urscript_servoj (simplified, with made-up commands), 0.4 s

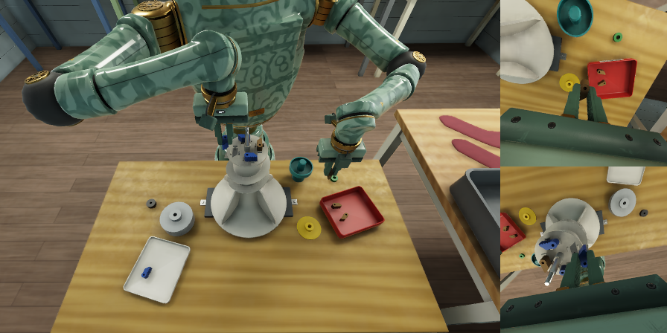R joints 99 46 -79 131 -124 123 62, 350 -166 363, 0 -1 -100, -32 -95 1, 13. L joints 75 30 -79 103 111 -116 88, 455 115 218, 0 1 -100, 36 93 1, 13. Torso joints 335. Base. Camera 743 -247 794, -55 20 -81, 36 93 -1
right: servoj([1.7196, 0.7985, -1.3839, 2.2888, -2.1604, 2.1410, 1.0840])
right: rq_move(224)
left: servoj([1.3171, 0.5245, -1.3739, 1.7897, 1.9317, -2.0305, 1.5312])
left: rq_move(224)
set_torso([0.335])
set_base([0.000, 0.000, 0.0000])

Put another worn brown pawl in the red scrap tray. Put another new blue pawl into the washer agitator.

right: servoj([1.7235, 0.7197, -1.3471, 2.2962, -2.1390, 2.1713, 1.1936])
right: rq_move(255)
left: servoj([1.1277, 0.6141, -1.3024, 1.6522, 1.7056, -1.8728, 1.2122])
left: rq_move(254)
set_base([0.000, 0.000, 0.0003])
